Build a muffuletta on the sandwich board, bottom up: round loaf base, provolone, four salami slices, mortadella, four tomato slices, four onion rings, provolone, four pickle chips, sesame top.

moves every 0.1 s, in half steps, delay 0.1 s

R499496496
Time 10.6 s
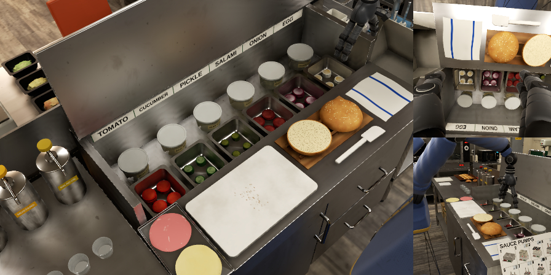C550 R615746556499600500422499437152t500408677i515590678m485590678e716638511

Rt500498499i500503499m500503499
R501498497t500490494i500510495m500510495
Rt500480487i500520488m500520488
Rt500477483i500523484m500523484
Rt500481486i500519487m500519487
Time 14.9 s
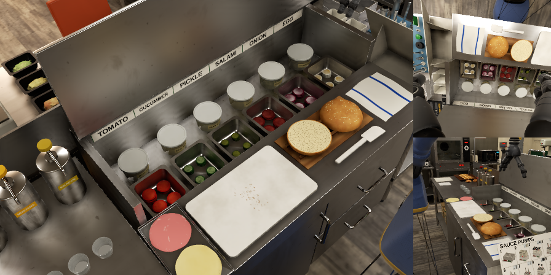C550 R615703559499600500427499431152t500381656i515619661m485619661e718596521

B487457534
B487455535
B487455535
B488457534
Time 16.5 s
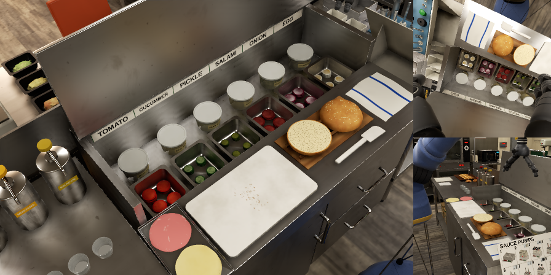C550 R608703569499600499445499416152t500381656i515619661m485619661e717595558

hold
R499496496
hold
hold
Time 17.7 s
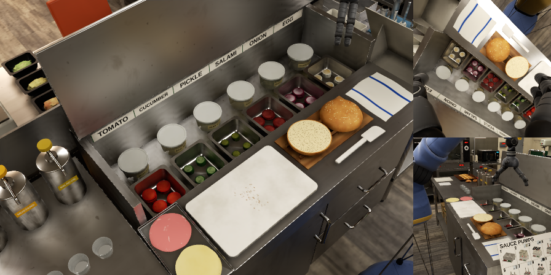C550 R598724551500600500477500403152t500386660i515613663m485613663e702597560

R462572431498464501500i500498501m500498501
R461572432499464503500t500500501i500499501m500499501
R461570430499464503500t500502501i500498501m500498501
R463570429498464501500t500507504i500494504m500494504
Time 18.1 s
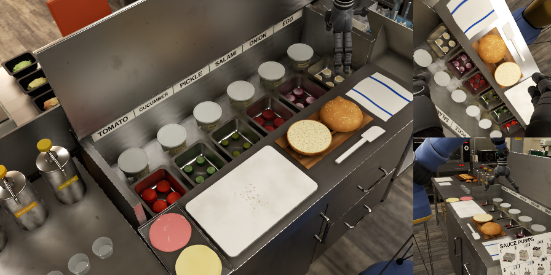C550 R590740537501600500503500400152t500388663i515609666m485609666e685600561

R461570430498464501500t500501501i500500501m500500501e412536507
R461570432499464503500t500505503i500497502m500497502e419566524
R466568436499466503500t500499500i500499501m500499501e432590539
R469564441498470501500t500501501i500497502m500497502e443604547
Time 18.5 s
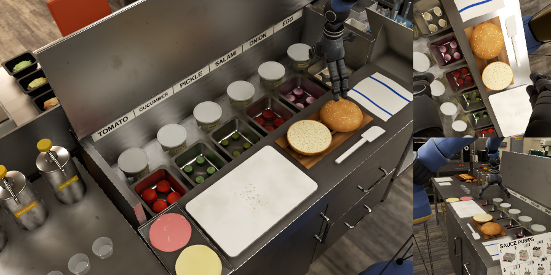C550 R581756522501600500530500405152t500393666i515606668m485606668e665607561

R470556446498472501500t500498499i500500501m500500501e446610545
R471552447501474502500t500503503i500499502m500499502e447614539
R473548451501476502500t500505503i500495502m500495502e453616535
R480538460499480503500t500501501i500497502m500497502e469596526
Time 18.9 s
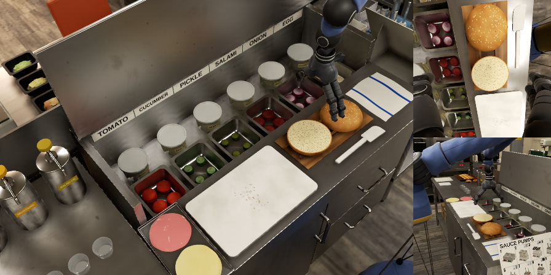C550 R575769511500600500549500413152t500393667i515605670m485605670e651630569

R491518480t500503501i500496502m500496502e491548516
R500502493t500509505i500492504m500492504e503518508
R502496496500500500500t500499500i500499500m500499500
Rt500503502i500497502m500497502
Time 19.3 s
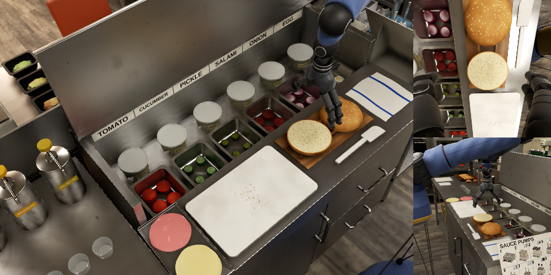C550 R573773507499600500555500417152t500400671i515597673m485597673e647641572

Rt500497499i500505498m500505498
hold
hold
R501496494
hold
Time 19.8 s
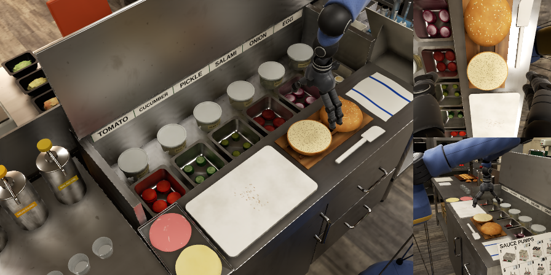C550 R573773507500600500555500417152t500397670i515601672m485601672e646642572

R501496494
hold
R501496497
hold
R502498499
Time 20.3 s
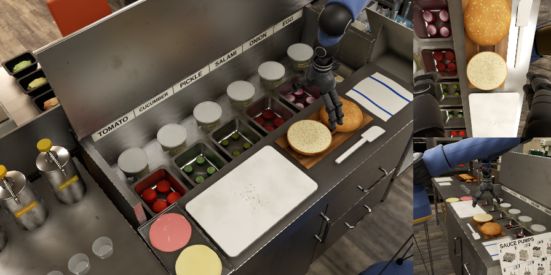C550 R573773507500600500555500417152t500397670i515602671m485602671e646641572

R504498499 B501501501
R508498502 B501502502
R512498504 B502504503
R517498507 B503505504
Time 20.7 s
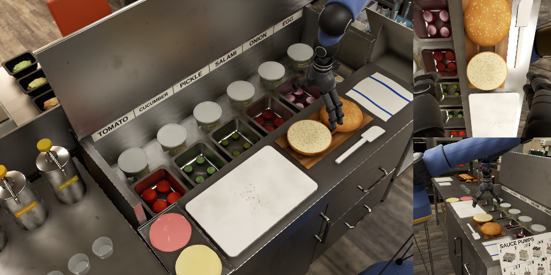C550 R574773507500600500555500417152t500397670i515602671m485602671e646641572

R521496510500502500500 B504506504
R526496513 B504508505
R530498516500504500500e538512520 B505509506
R531498517e541514520 B506509507
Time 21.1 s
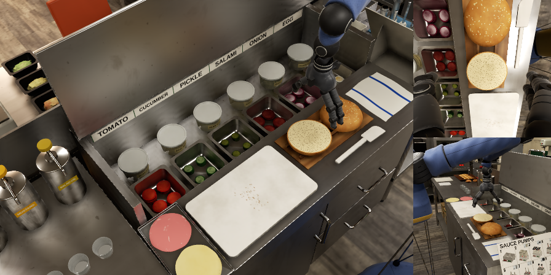C550 R574773507499600500556500417152t500397670i515602671m485602671e647641572

R535498519500504500500e545510520 B506510508
R538498520e548506520 B506512509
R541496520500504500500e550508519 B507513509
R542496522502504499500e554510521 B508513510
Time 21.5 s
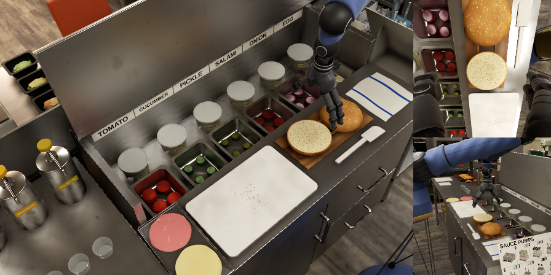C550 R574773507499600499556500417152t500397670i515602671m485602671e647642573

R544498525502504499500 B508513510
R547498529500504500500 B508514510
R548496527500504500500 B508514511
R547496526502504499500 B508515511
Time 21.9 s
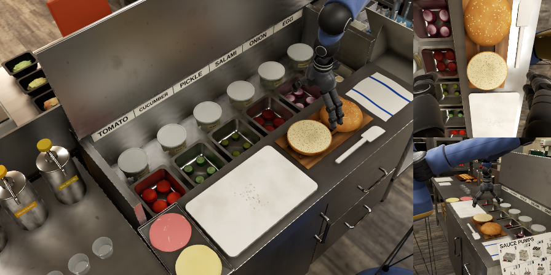C550 R574773507499600499555500417152t500397670i515602671m485602671e647644573

R547498526502504499500e560516519 B508515511
R547498526500504500500e567522519 B508514510
R545498527500504500500e569516518 B508514510
R547498526500504500500e563518514 B508514510
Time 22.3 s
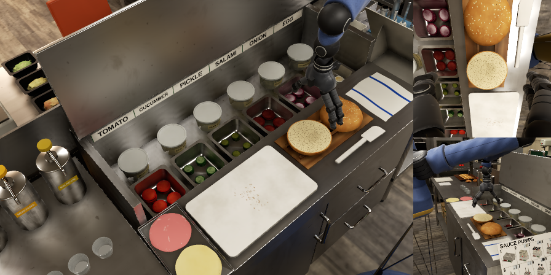C550 R573773507499600500556500417152t500397670i515602671m485602671e648646573

R543496524501504497500e559518515 B508513510
R540496523501504497500 B508513510
R539498522502504499500 B507512509
R538498520 B506511508
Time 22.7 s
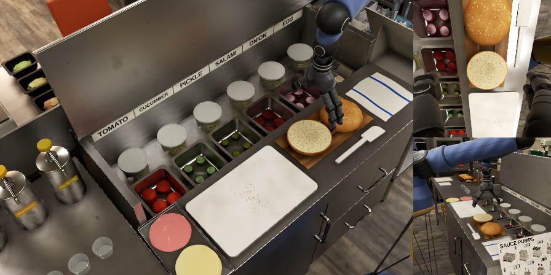C550 R573773507500600499556500417152t500397670i515602671m485602671e649649572

R537496518500502500500 B506511508
R533496516500504500500 B506510507
R526498513 B505508506
R522498511500502500500 B504507506
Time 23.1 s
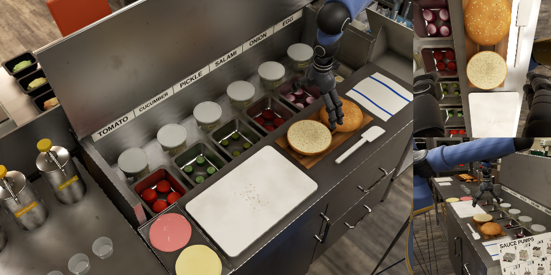C550 R573772506499600500556500417152t500397670i515602671m485602671e651651571

R521498510500502500500 B503507505
R517498507e528520505 B503505504
R512496504 B502503503
R507498503 B501502501
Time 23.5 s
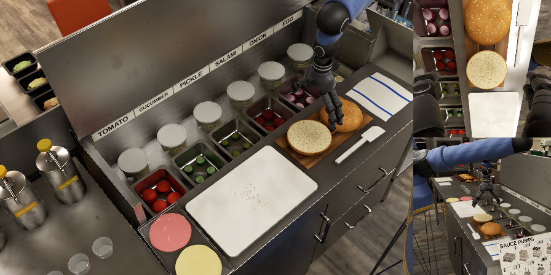C550 R573773506499600500556500417152t500397670i515602671m485602671e653653570

hold
hold
hold
R501498497
hold
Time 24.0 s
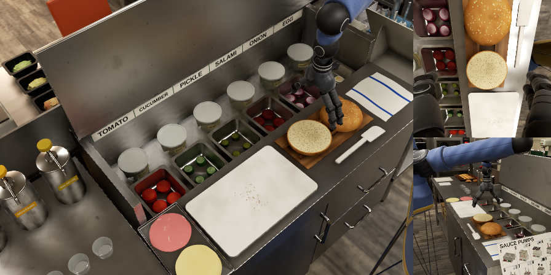C550 R573773506499600500556500417152t500397670i515602671m485602671e653654570

hold
R502496499
R503496501
R504496499
R506496501500502500500
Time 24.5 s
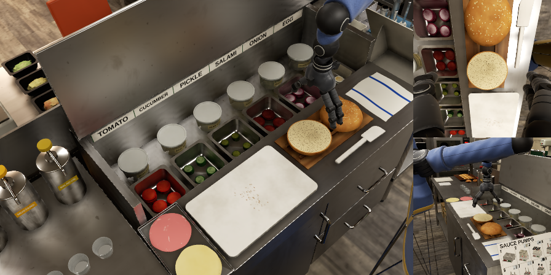C550 R573773507499600500556500417152t500397670i515602671m485602671e654654570

R504494502
R505494504503502501500e512498499
R505494504e512496499
R505496504e514500500
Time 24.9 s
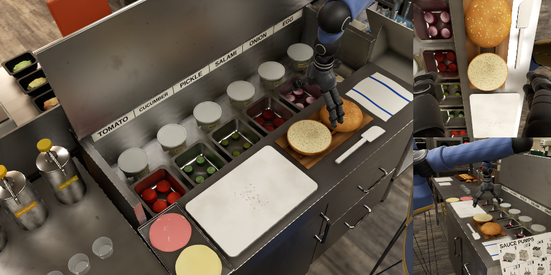C550 R574772508499600500555501416152t500397670i515602671m485602671e655654570

R506496505500502500500e516502499
R507494507500504500500e519502499
R507494507e519502499
R507494507503502501500e517502500
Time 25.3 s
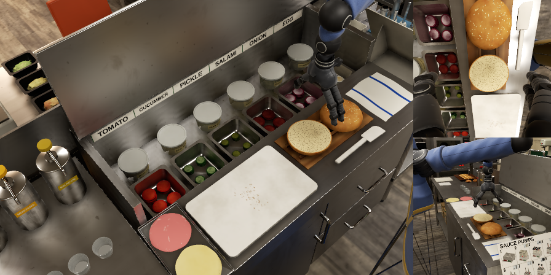C550 R575772510499600500554501416152t500397670i515602671m485602671e657652570

R507494507503502501500e517504500
R510494508502504499500e523498501
R511494509e522500500
R508492509501504502500e526502499
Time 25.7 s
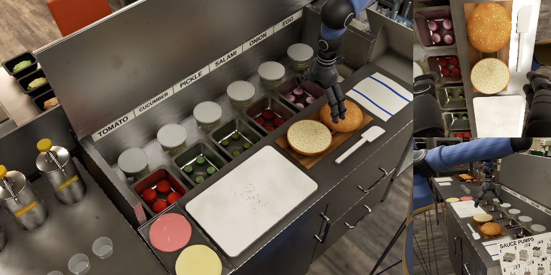C550 R577771513499600501552501414152t500397670i515602671m485602671e660651570

R510492510e525502497
R511494509502504499500e523502501
R511494509502504499500e522502500
R512494511503504501500e526502499
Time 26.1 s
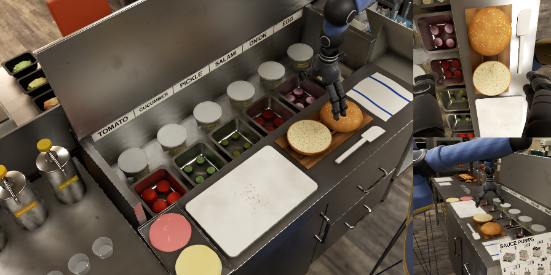C550 R579770515499600502549502413152t500397670i515602671m485602671e664651569

R512492511501504502500e529502497
R514494510500504500500e528502498
R512494511502504499500e524504500
R512494511503504501500e526504499
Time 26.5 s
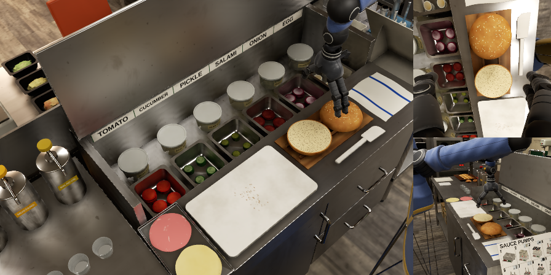C550 R582770519499600502547503412152t500397670i515602671m485602671e669650569

R514494510501504502500e532506497
R514494510500506500500e530506498
R514494510500506500500e528506498
R514494510e529506497
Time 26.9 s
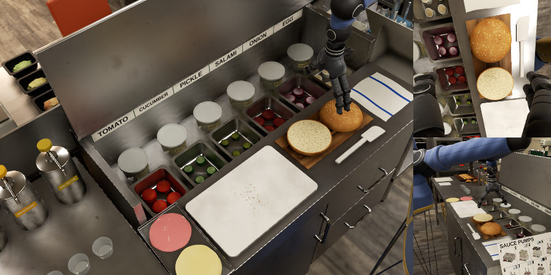C550 R584769522498600503543503410152t500397670i515602671m485602671e674649569

R516496509500504500500e529506497
R516496509500506500500e530508498
R516494509501506502500e532510497
R516496509501506502500e532514497
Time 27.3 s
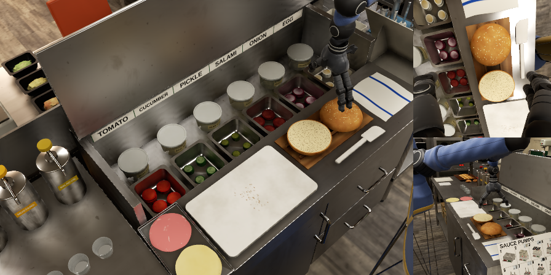C550 R587768524498600503540503408152t500397670i515602671m485602671e679649568

R516498509500506500500e532512497
R515498507500504500500e533514499
R513496505500504500500e530512498
R515498504498506501500e531512496
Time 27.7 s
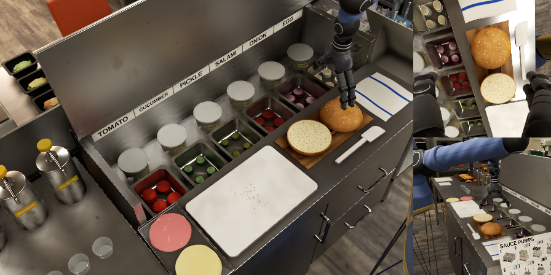C550 R590768527497600502537503407152t500397670i515602671m485602671e685651567

R515500504498506501500e535520498
R515500504498504501500e532522497
R514500503498504501500e532520497
R513500501498506501500e529522497
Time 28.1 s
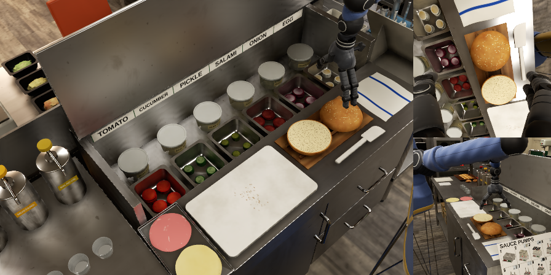C550 R593769529496600501533502406152t500397670i515602671m485602671e691652567

R513500501498506501500e529524497
R512502499498504501500e528526498
R510504498498504501500e529526500
R510504498498504501500e530526498
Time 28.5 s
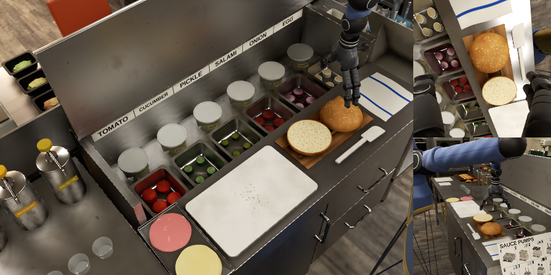C550 R596770529495600499529500404152t500397670i515602671m485602671e696655566

R509504496497504502500e529530497
R508504494497504502500e528532498
R508504494497504502500e525534497
R505506494497504502500e525534497
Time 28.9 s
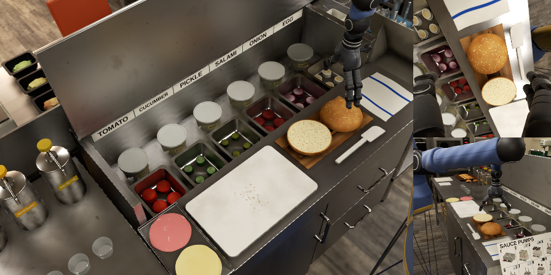C550 R598771529494600497526499404152t500397670i515602671m485602671e701659565

R504506492497502502500e522532497
R503506491497502502500e518536497
R502506489497502502500e520532498
R501508487497502502500e516530499
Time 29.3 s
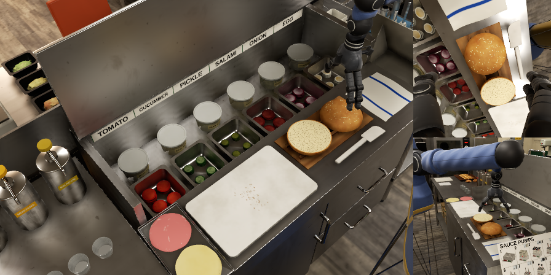C550 R599773528492599494524496403152t500397670i515602671m485602671e705665565

R498508487496502501500e513528501
R497508485494502502500e512528499
R496508483e510524500
R494506485497502502500e509514499
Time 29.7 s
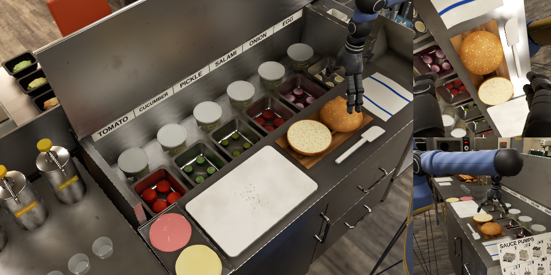C550 R599776526490599490523492403152t500397670i515602671m485602671e708672565

R495508482495500503500e509516496
R492506481495500503500
R492508481496500501500
R491510480496500501500e499516503
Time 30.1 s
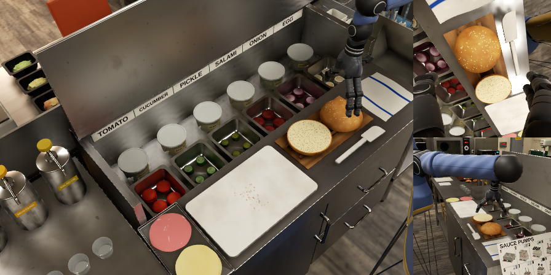C550 R598778522488598487523490403152t500397670i515602671m485602671e709678565

R491508480495498503500e501512497
R490506478495498503500
R487506475495498503500
R488506476494498502500
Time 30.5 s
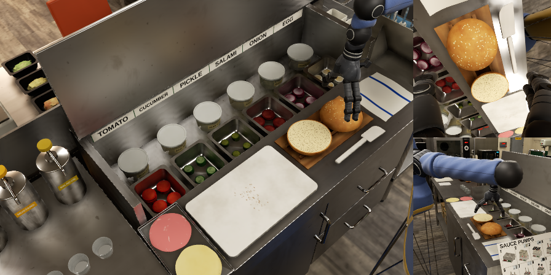C550 R596780518487598483524486404152t500397670i515602671m485602671e708684566

R487506477496498501500
R486506476497498502500
R486504476497496502500
R486502476495496503500e493502505
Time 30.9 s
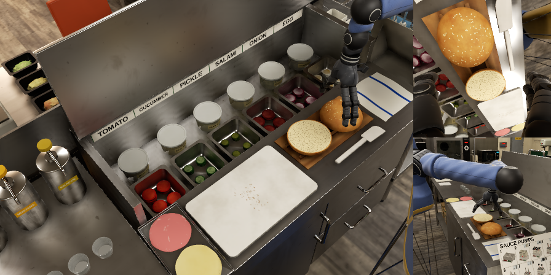C550 R593782514486597480526484405152t500397670i515602671m485602671e706691567

R484502477495496503500e491498504
R483502475497496502500e489502505
R485504474497496502500e486506505
R483502475497496502500e488506504
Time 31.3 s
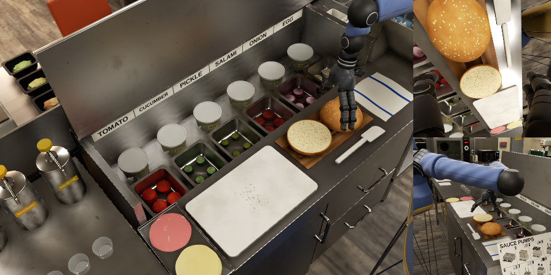C550 R590783509485596476529481406152t500397670i515602671m485602671e702694568

R483500475496494501500e486508505
R486500476497494499500e485504506
R483500475498494501500
R483500475498494501500
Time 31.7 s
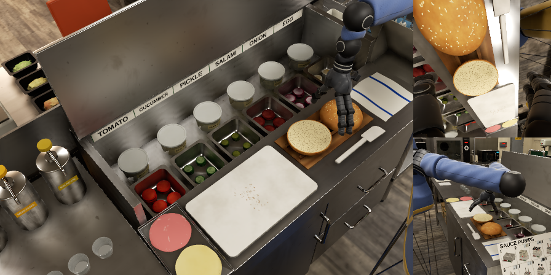C550 R586784504486595473533479408152t500397670i515602671m485602671e697697569

R484498477498496501500e483504504
R485498479498496501500e486492505
R485496479498494501500e483498504
R485496479498492501500e483502504
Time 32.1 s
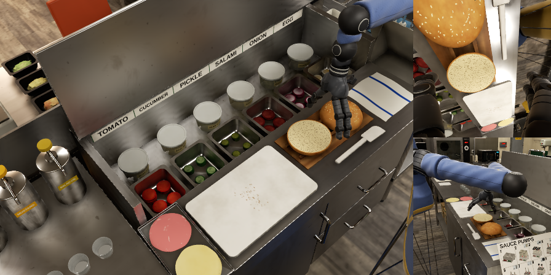C550 R582784500486595472537478410152t500397670i515602671m485602671e691699570

R485498479500494500500e482500505
R486496480501494502500e481498504
R487496482501494502500e481494504
R487494482500494500500e479490505
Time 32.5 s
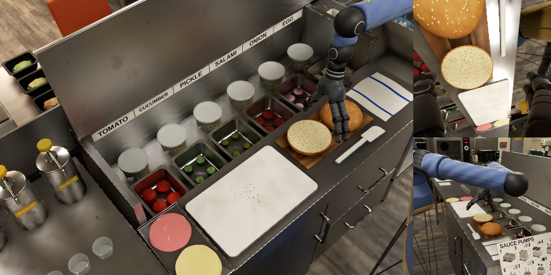C550 R579784496487595471542479412152t500397670i515602671m485602671e685700571

R487494482500494500500e481496504
R489494484502494499500e479490505
R489496484502494499500e479490505
R487492485503492501500e479488505
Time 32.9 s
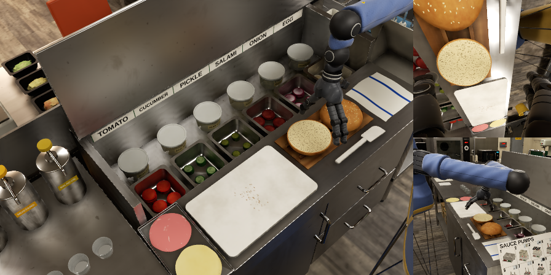C550 R576783493488595471546479413152t500397670i515602671m485602671e679699572

R489492488503492501500e481488504
R492492488503494501500e480490502
R492494488502496499500e480488502
R490494490502494499500e482486503
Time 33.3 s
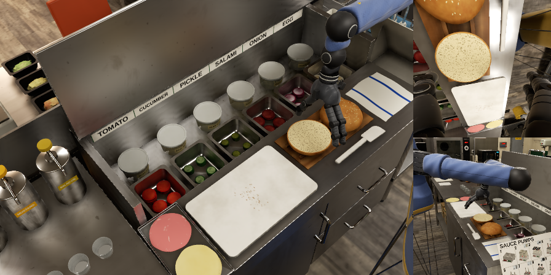C550 R574782490490595472550481416152t500397670i515602671m485602671e673697573

R492492491504494499500e482486503
R494492492504494499500e482482503
R494492492504494499500e487484502
R494492495504496499500e487480502
